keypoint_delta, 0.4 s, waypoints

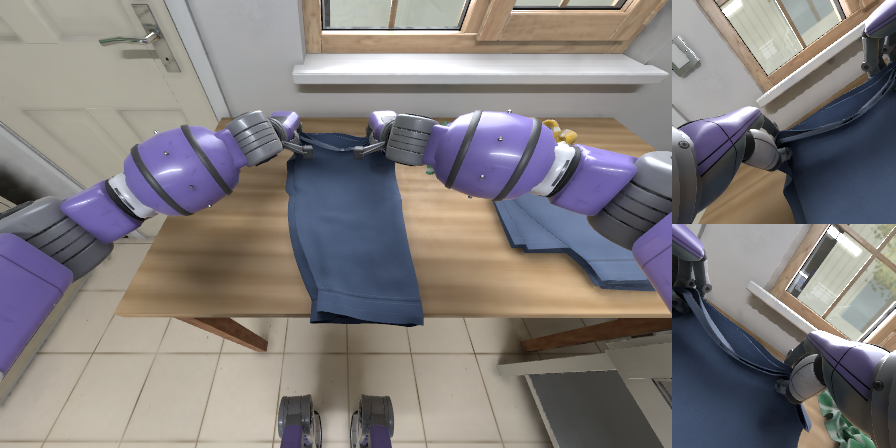R 93 351 493, -3 91 41, -7 -41 91, 0, tips 18 43 122, 23 59 126, 5 56 125, -12 52 122. L -100 352 493, 5 92 40, -7 40 -91, 0, tips 21 -55 120, 21 -70 125, 4 -43 123, -13 -54 122. Base. Head 0 54. Camera 1215, 0 81 58, 100 0 0

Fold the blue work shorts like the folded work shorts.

R500504558503506479502509481t500522489i497482493m500492496r500499500 L499503558500507480500511481t497485491i499515496m500503499 E500499
